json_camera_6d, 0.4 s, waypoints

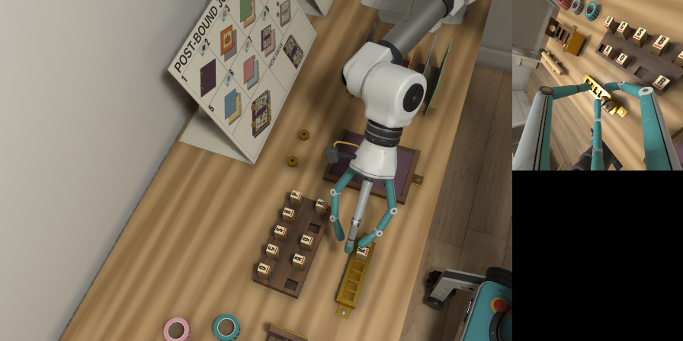R 175 132 934, -17 90 40, 32 -33 88, 31, tips 0 -22 199, 19 11 199, -19 11 198. Camera 966, -8 -51 -86
{"arm": {"position": [0.175, 0.132, 0.934], "rotation": [-0.930, -0.285, 0.233, 0.325, -0.335, 0.885], "gripper": 0.031, "thumb": [0.000, -0.022, 0.199], "index": [0.019, 0.011, 0.199], "middle": [-0.019, 0.011, 0.198]}}

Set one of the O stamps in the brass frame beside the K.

{"arm": {"position": [0.102, 0.119, 0.954], "rotation": [-0.919, -0.299, 0.256, 0.351, -0.327, 0.878], "gripper": 0.029, "thumb": [0.000, -0.022, 0.200], "index": [0.019, 0.011, 0.200], "middle": [-0.019, 0.011, 0.200]}}
